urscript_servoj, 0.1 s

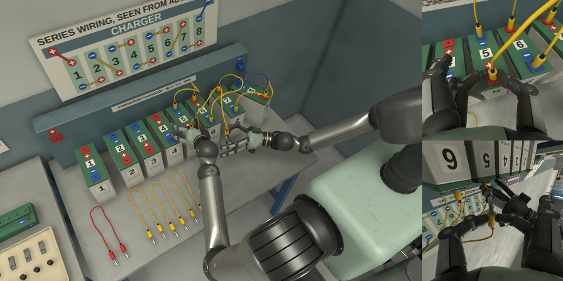R joints 43 38 -97 92 34 6 -37, 575 17 944, 63 78 0, -78 63 -1, 9, tips 0 -15 129, 23 86 142, 0 11 130, -23 80 144. L joints 10 14 -23 100 -1 -46 101, 678 113 928, 83 -19 -52, -29 -95 -12, 9, tips 0 15 143, 23 -77 145, 0 -12 146, -23 -78 145. Torso joints 812. Base. Camera 7 451 1918, 48 -31 -82, -51 -86 2
servoj([0.7552, 0.6677, -1.6922, 1.6095, 0.5965, 0.1077, -0.6473]) # right
rq_move(237) # right
set_thumb([0.000, -0.015, 0.129]) # right
set_index([0.023, 0.086, 0.142]) # right
set_middle([0.000, 0.011, 0.130]) # right
set_ring([-0.023, 0.080, 0.144]) # right
servoj([0.1741, 0.2358, -0.4085, 1.7413, -0.0242, -0.8027, 1.7691]) # left
rq_move(236) # left
set_thumb([0.000, 0.015, 0.143]) # left
set_index([0.023, -0.077, 0.145]) # left
set_middle([0.000, -0.012, 0.146]) # left
set_ring([-0.023, -0.078, 0.145]) # left
set_torso([0.812])
set_base([0.000, 0.000, 0.0000])

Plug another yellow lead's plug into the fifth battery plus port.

servoj([0.7564, 0.6682, -1.6920, 1.6111, 0.5955, 0.1065, -0.6469]) # right
rq_move(255) # right
set_thumb([0.000, -0.007, 0.124]) # right
set_middle([0.000, -0.003, 0.123]) # right
set_ring([-0.023, 0.080, 0.145]) # right
servoj([0.1771, 0.2329, -0.4052, 1.7418, -0.0334, -0.8210, 1.7706]) # left
rq_move(255) # left
set_thumb([0.000, 0.016, 0.143]) # left
set_middle([0.000, -0.012, 0.147]) # left
set_base([0.000, 0.000, 0.0004])
